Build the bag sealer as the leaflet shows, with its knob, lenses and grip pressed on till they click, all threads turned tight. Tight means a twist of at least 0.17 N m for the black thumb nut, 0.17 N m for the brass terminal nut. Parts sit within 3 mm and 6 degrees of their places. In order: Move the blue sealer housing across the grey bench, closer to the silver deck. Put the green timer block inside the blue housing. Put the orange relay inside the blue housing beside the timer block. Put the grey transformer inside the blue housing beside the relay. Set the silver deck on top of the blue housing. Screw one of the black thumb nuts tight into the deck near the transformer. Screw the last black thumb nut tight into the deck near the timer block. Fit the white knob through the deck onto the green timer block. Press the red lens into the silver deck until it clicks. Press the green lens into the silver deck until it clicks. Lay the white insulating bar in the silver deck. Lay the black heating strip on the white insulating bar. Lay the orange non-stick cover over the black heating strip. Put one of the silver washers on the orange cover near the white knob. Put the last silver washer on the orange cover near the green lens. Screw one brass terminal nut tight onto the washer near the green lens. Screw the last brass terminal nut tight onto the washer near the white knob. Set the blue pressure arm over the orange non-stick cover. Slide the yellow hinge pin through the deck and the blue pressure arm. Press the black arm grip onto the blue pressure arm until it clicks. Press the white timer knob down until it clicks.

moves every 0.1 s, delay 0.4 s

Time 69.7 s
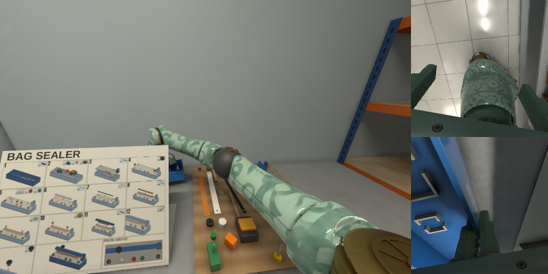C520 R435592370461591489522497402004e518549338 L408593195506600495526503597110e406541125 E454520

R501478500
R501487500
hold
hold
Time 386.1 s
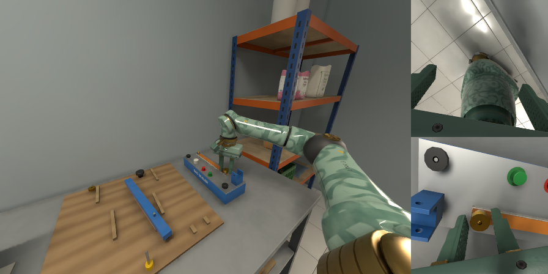C520 R524587376500600500405500532031e582540335 L408591195506600495526504596110e406540125 E454520

R501500499500444500500
R501499499501444500500
R500499500501445500500
R500499500501445499500
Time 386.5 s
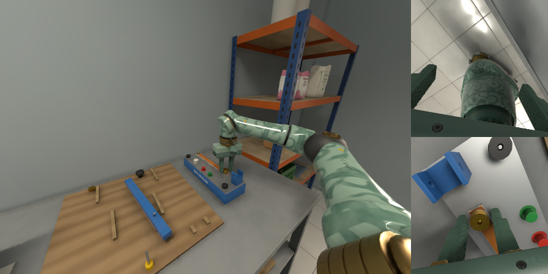C520 R524587376500600500413500451031e583539335 L408592195506600495526504597110e406540125 E454520

R500499500500444499500
R501499500500444500500
R501500500500445500500e501495499
R500500499501445500500
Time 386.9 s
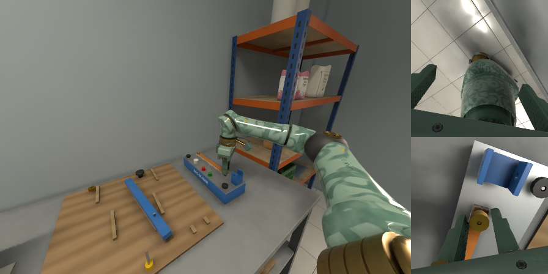C520 R524587376500600500478500402031e583539335 L408592195506600495526504596110e406540125 E454520

R500499499501457500500
R501500500500479500500
hold
R500499499500500500500
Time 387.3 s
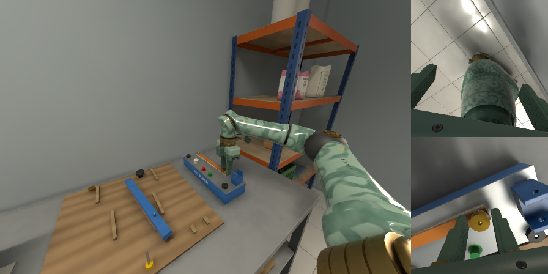C520 R524588377500600500558500418031e583538334 L408592195506600495526504597110e406540125 E454520

R500499499500500500469
hold
hold
hold
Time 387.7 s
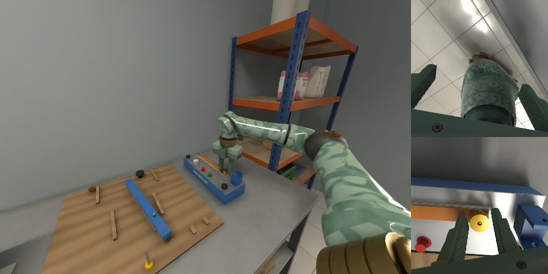C520 R524588377499600500579500438031e583538335 L408593195506600495526504596110e406540125 E454520

hold
hold
R500499500500513500500
R500499500500535500500
